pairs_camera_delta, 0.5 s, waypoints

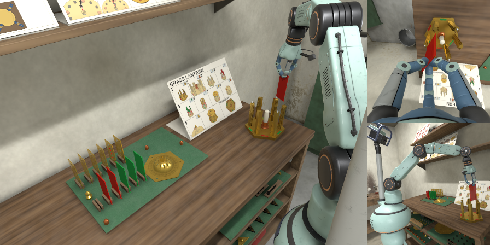R 448 -216 1137, 2 73 69, -96 21 -19, 0, tips 0 -8 147, 5 4 146, -6 4 145. Base. Camera 1587, -5 -82 -57

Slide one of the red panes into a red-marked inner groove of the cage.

position x=+5 y=+10 z=+12 rotation rx=+0.4 ry=+0.1 rz=-0.2 grip=+18 thumb thumb_x=+0 thumb_y=+23 thumb_z=-15 index index_x=-15 index_y=-20 index_z=-15 middle middle_x=+16 middle_y=-17 middle_z=-15 | base forward=-1 left=+0 turn_left=+0.0
